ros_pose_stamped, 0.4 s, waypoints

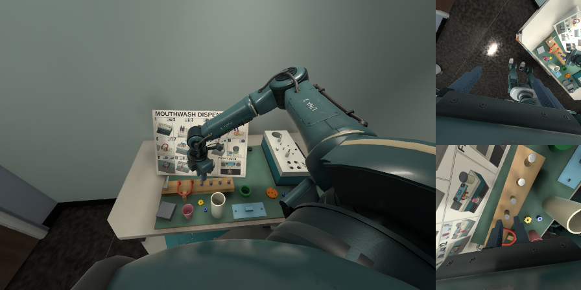R 442 -204 111, 0 0 -100, -100 -8 0, 24. L 392 278 620, 0 0 -100, 0 -100 0, 110. Base. Head -35 42. Camera 98 -48 621, 61 -43 -67, -57 -82 0
right_pose: {position: {x: 0.4416, y: -0.2040, z: 0.1106}, orientation: {x: 0.736, y: -0.677, z: 0.000, w: 0.000}}
right_gripper: {position: 0.0236}
left_pose: {position: {x: 0.3925, y: 0.2780, z: 0.6200}, orientation: {x: -1.000, y: 0.000, z: 0.000, w: 0.000}}
left_gripper: {position: 0.1100}
base: {forward: 0.0000, left: 0.0000, turn_left: 0.000}
head: {pan: -0.611, tilt: 0.733}

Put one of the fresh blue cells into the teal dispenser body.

right_pose: {position: {x: 0.4456, y: -0.2024, z: 0.0679}, orientation: {x: 0.736, y: -0.677, z: 0.000, w: 0.000}}
left_pose: {position: {x: 0.3922, y: 0.2778, z: 0.6198}, orientation: {x: -1.000, y: 0.000, z: 0.000, w: 0.000}}
base: {forward: -0.0002, left: -0.0001, turn_left: 0.000}
head: {pan: -0.610, tilt: 0.732}
